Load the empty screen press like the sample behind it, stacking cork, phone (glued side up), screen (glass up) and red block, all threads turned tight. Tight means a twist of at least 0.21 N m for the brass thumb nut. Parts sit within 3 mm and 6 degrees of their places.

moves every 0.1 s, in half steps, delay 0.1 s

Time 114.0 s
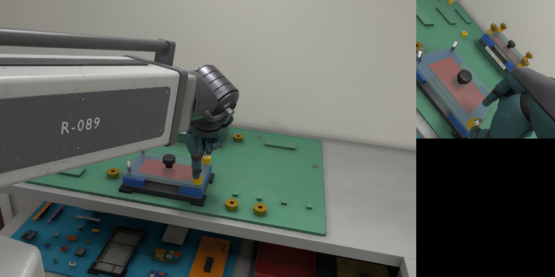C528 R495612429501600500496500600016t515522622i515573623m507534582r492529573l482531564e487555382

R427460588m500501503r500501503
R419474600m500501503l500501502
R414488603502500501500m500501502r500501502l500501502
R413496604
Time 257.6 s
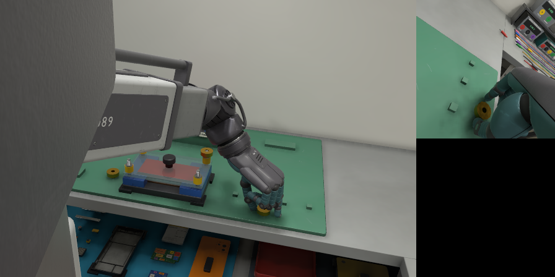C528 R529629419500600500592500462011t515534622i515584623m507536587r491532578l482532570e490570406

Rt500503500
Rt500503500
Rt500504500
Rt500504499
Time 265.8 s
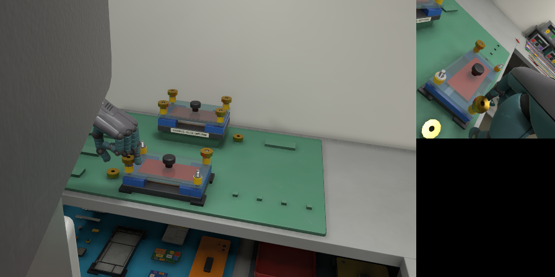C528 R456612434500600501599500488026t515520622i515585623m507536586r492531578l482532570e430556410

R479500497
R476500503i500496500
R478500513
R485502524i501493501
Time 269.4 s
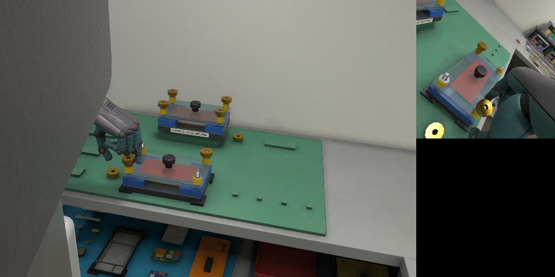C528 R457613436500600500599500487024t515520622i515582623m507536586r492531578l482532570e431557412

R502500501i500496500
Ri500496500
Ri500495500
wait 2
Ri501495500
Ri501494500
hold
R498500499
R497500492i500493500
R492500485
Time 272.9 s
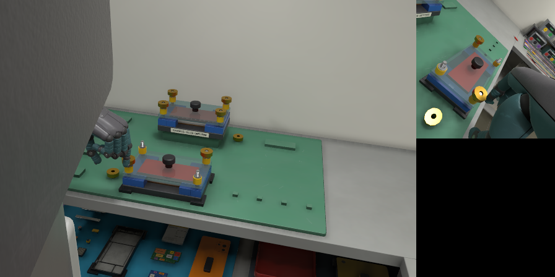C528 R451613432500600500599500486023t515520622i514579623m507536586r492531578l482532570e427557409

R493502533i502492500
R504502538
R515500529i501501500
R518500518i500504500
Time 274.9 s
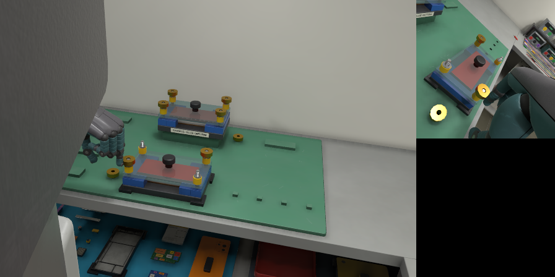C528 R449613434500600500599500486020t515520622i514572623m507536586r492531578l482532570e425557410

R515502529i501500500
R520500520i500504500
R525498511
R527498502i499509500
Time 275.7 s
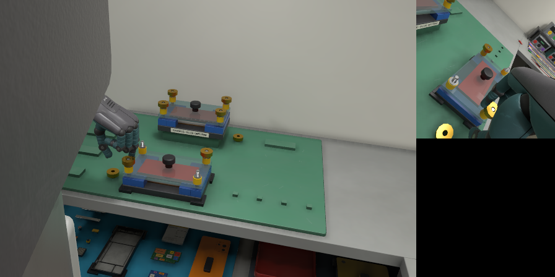C528 R456613439500600501599500488018t515520622i518571623m507536586r492531578l482532570e430557415

R503500479i497509499
Ri498500500
Ri500494501
R500500503i501493501
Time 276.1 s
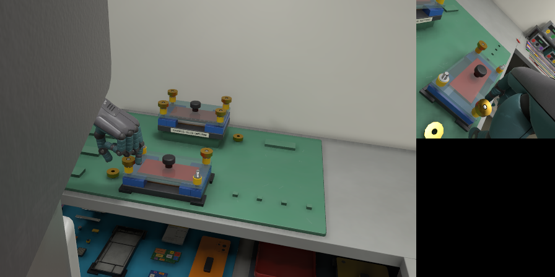C528 R457613436500600500599500487024t515520622i514582622m507536586r492531578l482532570e431557411

Ri501494500
Ri501493500
Ri501493500
Ri501492500
Ri501491500
R502500501i501491500
R507500495i501490500
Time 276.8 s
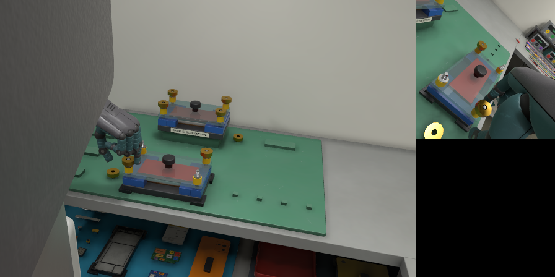C528 R457613436500600500599500487023t515520622i515579623m507536586r492531578l482532570e431557412

R508500491i501490500
R505500494
Ri500493499
Ri499494499
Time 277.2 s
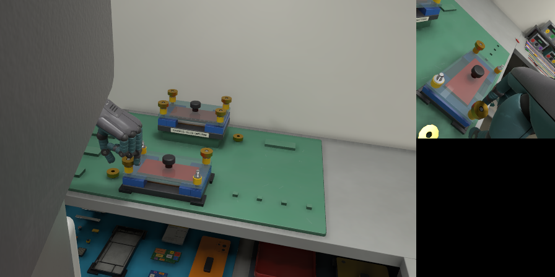C528 R459613434500600500599500487020t515520622i516573623m507536586r492531578l482532570e432557410

Ri499495499
R505494507500496500500t500499500i500497499
R521480521500484500500t500498500i500499500
R541464541503470500500i500501500
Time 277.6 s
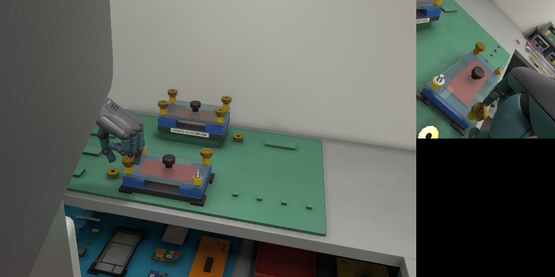C528 R459612435500600500599500489019t515519622i515572622m507536586r492531578l482532570e432556410

R561450561506454500500i500505500
R577446574507442501500i500505500
R588450581507436501500
R595460586509432502500i500502500
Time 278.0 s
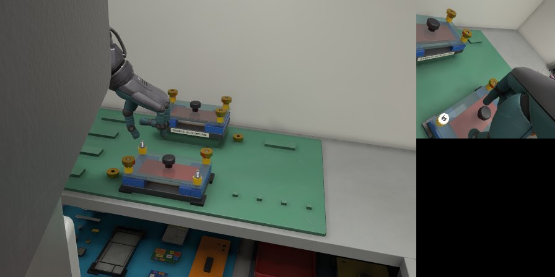C528 R473602448498600503597501524023t515518622i515576623m507536586r492531578l482532570e443549412

R596476591507430504500
R598488592507428504500
R599496593509428505500
R601498594509428505500
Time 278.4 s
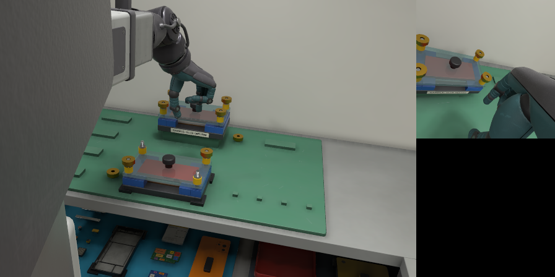C528 R493597467493600505572502569024t515518622i515577623m507536586r492531578l482532570e468544418

R601500594509428505500
R599504593508430507500
R596520591505432507500
R583540582505440507500
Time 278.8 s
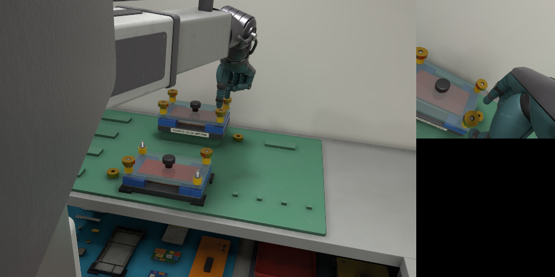C528 R513598487486599503529501596024t515518622i515577623m507536586r492531578l482532570e500545433

R554566554503460505500
R526582525502482504500
R506580508502494501500
R500562503
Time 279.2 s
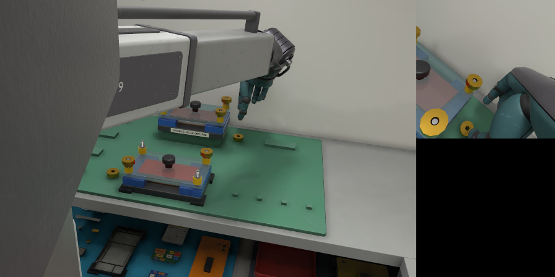C528 R523612496482598500504500600024t515518622i515577623m507536586r492531578l482532570e521557447

R499542502
R498528499
hold
R499502502
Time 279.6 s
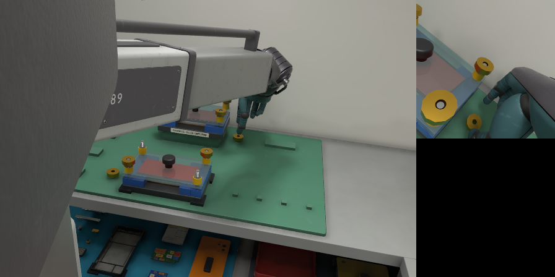C528 R523621496483598501504500600024t515518622i515577623m507536586r492531578l482532570e522566447

hold
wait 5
R500518500500510500500t500503500i500497500
R501538498500518500500t500505500i500495500
R498542499498514499500t500505500
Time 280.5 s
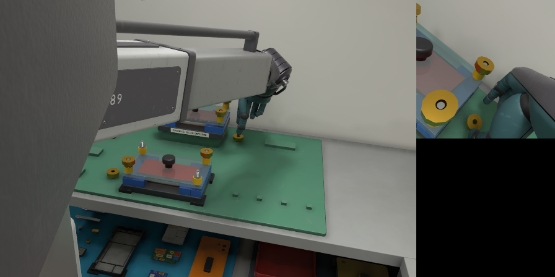C528 R523622496483598501507500600023t515518622i515577623m507536586r492531578l482532570e521567447

R499532502498506499500t500504500
R500518500500502500500t500504500i500497500
Rt500504500
R500500500t500504500
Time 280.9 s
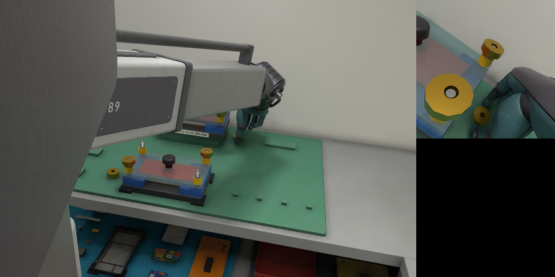C528 R523629496483598502513500599015t515524622i515572623m507536586r492531578l482532570e519573446

Rt500504500i500499500
Rt500504500i500498500
Rt500504500
Rt500505500
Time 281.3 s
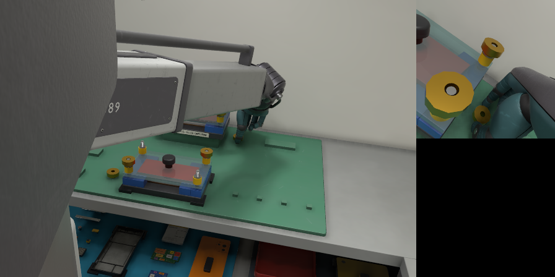C528 R523629496483598502513500599009t516529622i515570623m507536586r492531578l482532570e519573446

Rt499500500i500498500
Rt500503499i500499500
Rt501507497i501494499m500499497r500499497l501500498
R499494502t501509497i501493499m500498496r500499496l501499496
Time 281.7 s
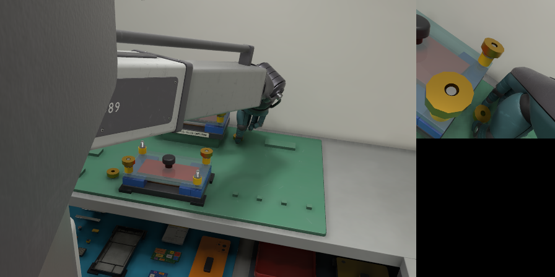C528 R523629496483598502513500599008t515530622i515569623m507536586r492531578l482532570e519573446

R499488502i501492499m500498496r500499496
R500480500m500498496r500499496l501499496
R500476500m500498496r500499496l502500496
R500480500i501492499m500499496r500499496l501500496
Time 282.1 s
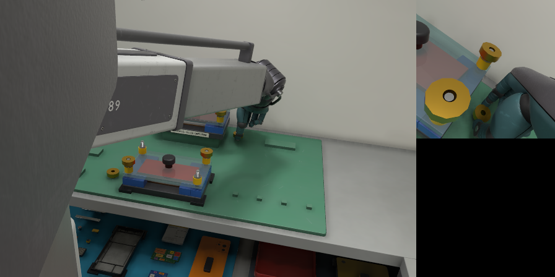C528 R523626496483598502513500599004t515532621i515569623m507534582r492530574l483531566e519571446

R499486502m500499496r500499496l501500496
Rm500499496r500499496l500499496
Rm500499496r500499496l500500496
Rm500499496r500499496
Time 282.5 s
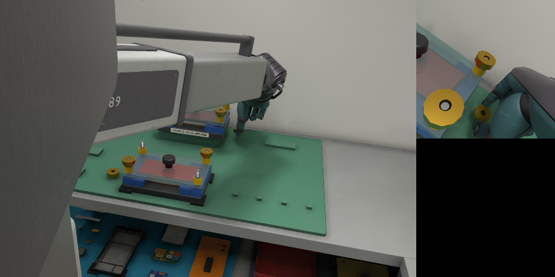C528 R523623496483598502513500599004t515532622i516568623m507533577r492529569l484531560e519569446

Rm500499496r500500496
R500494500
R497468492500498500500m500500497
R494436482500494500500
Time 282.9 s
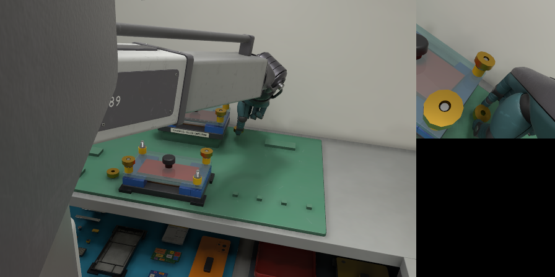C528 R523622496483598502513500599003t515532622i516568623m507532572r492528565l483531557e519568446

R488404468500488500500m500501498r500501498
R482386453500482500500
R472400426500470500500
R463430399500460500500
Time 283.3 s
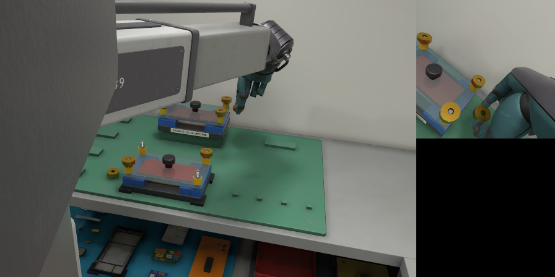C528 R521605489483599501505500600004t515532622i516568623m507533570r492529565l483531557e518552440

R457468381502454501500
R453498373502450501500
R453518370500450503500
R453528373500450503500
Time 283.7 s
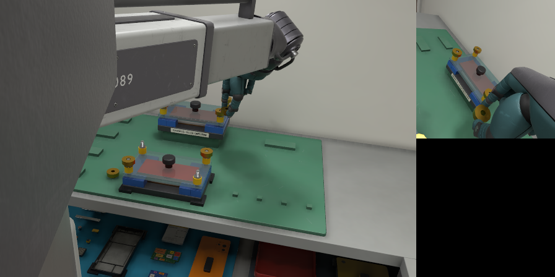C528 R511596462484599497469498595004t515532622i516568623m507533570r492529564l483531557e516545420

R457532384500454503500
R462532396500460503500
R469528416499466502500
R477526435499472502500
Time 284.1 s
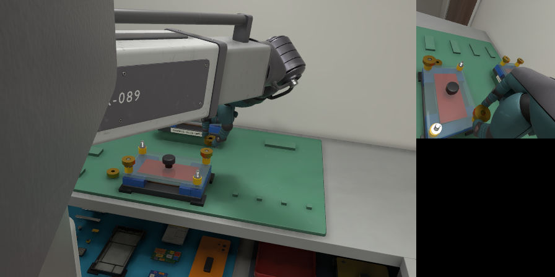C528 R502602438485599494442496581004t515532622i516568623m507533570r492529564l483531557e513550403

R484524457499482502500
R491520477499490502500
hold
R500504500
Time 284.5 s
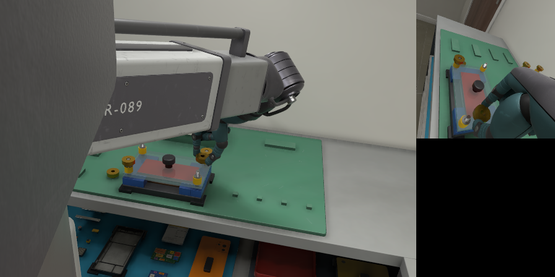C528 R499607429485599492433496574004t515532622i516568623m507533570r492529564l483531557e512554397

hold
hold
R497502500
R494504498
R492506493
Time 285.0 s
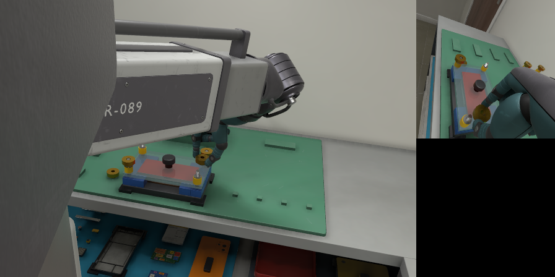C528 R499607429485598492433496574004t515532622i516568623m507533570r492529564l483531557e512554397

R492506493
R494506495t502507498r499500498
R494506495
R495506496
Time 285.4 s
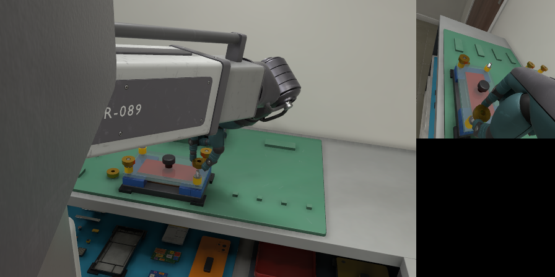C528 R498608428485599492433496574004t516532622i516568623m507533570r492529564l483531557e511555396

R498506499t501508498i501491498
R499508502
R500510503
R500512503
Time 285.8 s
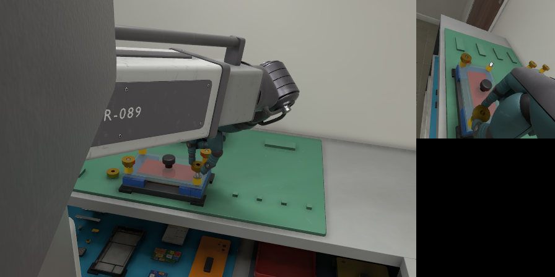C528 R497610427485599492433496574004t516531622i516568623m507533570r492529564l483531557e510556395

R500512500
R500512500
hold
Rt500509497i501492499l501500500
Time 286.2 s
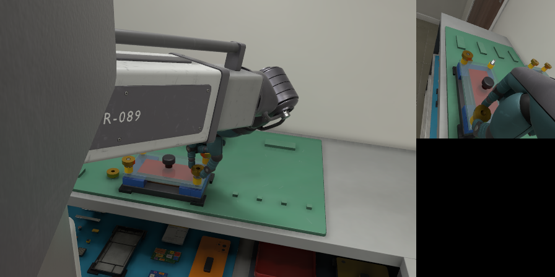C528 R497612427485598492433496574003t516532622i515569623m507533570r492529564l483531557e510559395

hold
hold
R501500498503500490500t500506498i501492499r500500499
R504500493507500482500t500502500i500497500
R505500488510500479500t500499500i500499500r500500501l500500501
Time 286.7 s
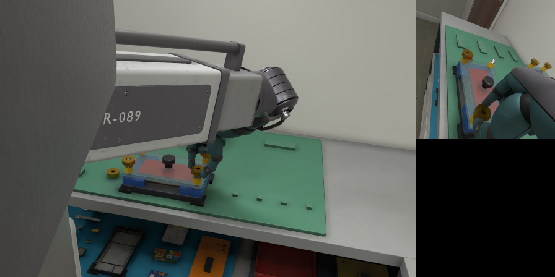C528 R498612427487599493433497574003t516533621i515570623m507533570r492529564l483531556e509558394

R506500490510500479500i500498500r499500500l500500501
R513502498506500487500t500497500i500496499r499500500l500500501
R520502504t500497500i501495499r500500499l501500500
R526502504t500496500i501495499
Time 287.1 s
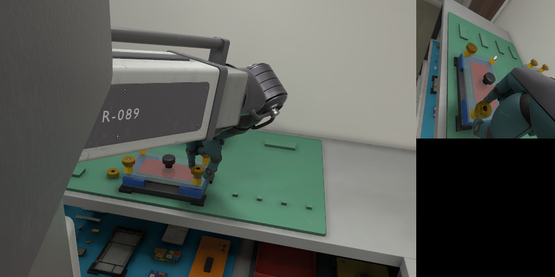C528 R499612425500600499433501574008t516533621i515578623m507533570r492529565l482531557e505556390

R525502498t500492501i501497500m500500504r500500503l500500502
R523502488t500490500m500502509r500501506l500500508
R518500482t500492500l500499508
R510500477i501492500m499503509l500500505
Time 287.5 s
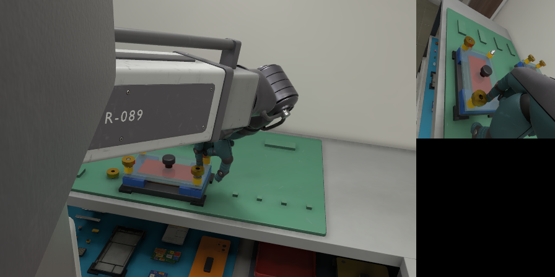C528 R504612425500600499433501574018t516525622i514584622m507533574r492529568l482531559e509556389

R498500472i502490501m499502507r499502505l500501502
R485500474i503490501m500501506r499502505l500501502
R473500477i503490501m500501505l500501502
R465502483i503496500m500501502r500500504l500501506
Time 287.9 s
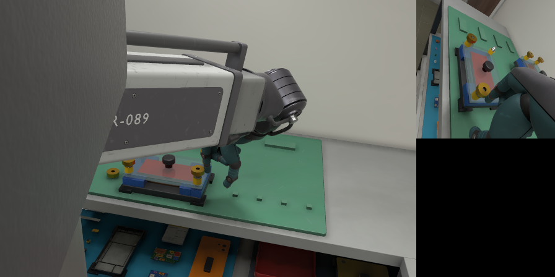C528 R506612421501600500434501576020t515521621i514576623m506535584r491531574l482531565e509556385

R467502495i502502500m500501502
R474502509i501505500r500500502l500501504
R479500516i500507500
R486500522i499506500
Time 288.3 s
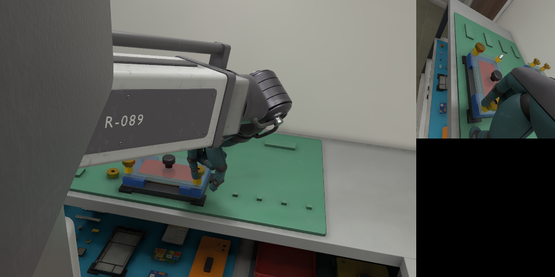C528 R500612419500600499433501574018t515520621i517571623m507536586r491531578l482532570e504556384

R493500526i498506500
R505500525i498507500
R515502523i497506500
R520502520
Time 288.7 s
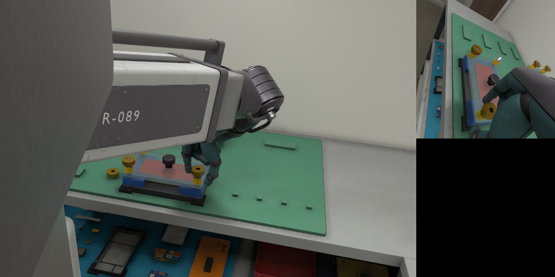C528 R497612423500600499433501574022t515521621i517578623m507537587r491531579l482532570e503556388

R521500513
R522500505i499498500
R523500498
R522500490i500496500
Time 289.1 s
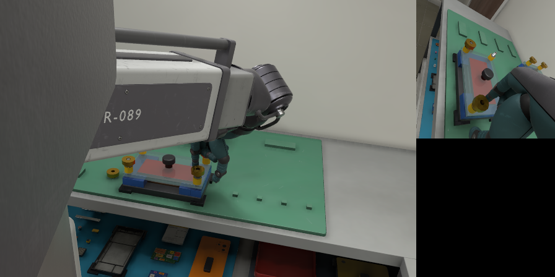C528 R502613426500600499433501574024t515520621i514583623m507537587r491531579l482532570e507556390

R517500483i501495499
R507502477
R497502473i502492500
R485500474i502491500
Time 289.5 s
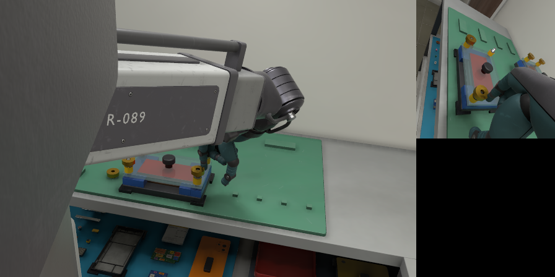C528 R506613423500600500433501574024t515520621i513583622m507537587r491531579l482532570e510556388

R471500475i503492500
R463502482
R467500495i501503501
R472500508i500506501
